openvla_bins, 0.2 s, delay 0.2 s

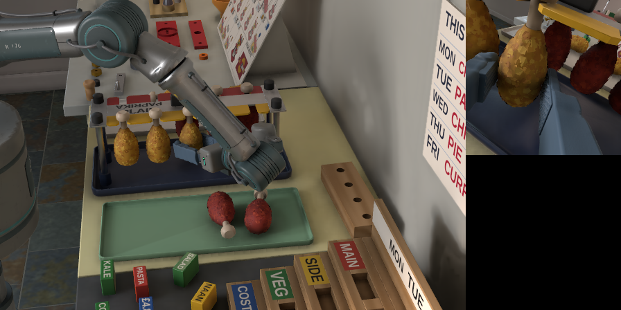R -69 -30 1650, -49 -21 84, 86 -29 43, 50. Camera 912, -2 -86 -52

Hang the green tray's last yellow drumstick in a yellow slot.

128 128 128 128 128 128 127
